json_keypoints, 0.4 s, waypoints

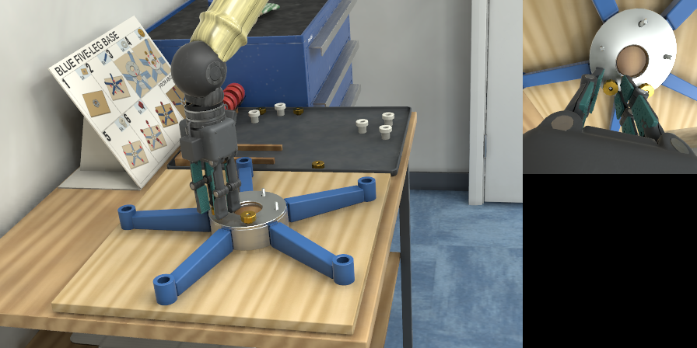R 785 -47 91, 0 0 -100, -83 56 1, 31. Base. Camera 481 1058 657, 18 -89 -42, -98 -15 -10
{"arm": {"points": [785.6, -46.9, 211.2, 806.0, -60.7, 91.1, 764.1, -32.5, 91.4]}, "base": [0.0, 0.0, 0.000]}

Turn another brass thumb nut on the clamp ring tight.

{"arm": {"points": [784.9, -47.3, 211.1, 808.3, -38.8, 91.0, 760.0, -53.5, 91.2]}}
